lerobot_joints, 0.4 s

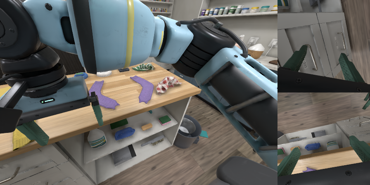R joints 148 6 -84 92 113 -97 88, 430 45 982, 0 0 -100, 0 100 0, 110. L joints 7 9 21 125 39 -62 41, 388 344 579, 65 -20 -73, -59 47 -65, 72. Torso joints 272. Base. Head -25 35. Camera 234 -37 1190, 74 -35 -57, -42 -91 0
{"right_j1.pos": 148.3, "right_j2.pos": 6.1, "right_j3.pos": -84.3, "right_j4.pos": 91.7, "right_j5.pos": 113.2, "right_j6.pos": -97.0, "right_j7.pos": 88.2, "right_grip.pos": 100, "left_j1.pos": 6.6, "left_j2.pos": 8.7, "left_j3.pos": 21.0, "left_j4.pos": 125.1, "left_j5.pos": 39.2, "left_j6.pos": -62.3, "left_j7.pos": 41.3, "left_grip.pos": 65, "t1.pos": 272.3, "forward.pos": 0.0, "left.pos": 0.0, "turn_left.pos": 0.0, "pan.pos": -25.0, "tilt.pos": 35.1}

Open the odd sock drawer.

{"right_j1.pos": 148.3, "right_j2.pos": 6.1, "right_j3.pos": -84.3, "right_j4.pos": 91.7, "right_j5.pos": 113.2, "right_j6.pos": -97.0, "right_j7.pos": 88.2, "right_grip.pos": 100, "left_j1.pos": 9.9, "left_j2.pos": 2.8, "left_j3.pos": 24.7, "left_j4.pos": 119.1, "left_j5.pos": 41.5, "left_j6.pos": -52.2, "left_j7.pos": 43.7, "left_grip.pos": 59, "t1.pos": 272.3, "forward.pos": 0.2, "left.pos": 0.0, "turn_left.pos": 0.0, "pan.pos": -24.9, "tilt.pos": 35.1}
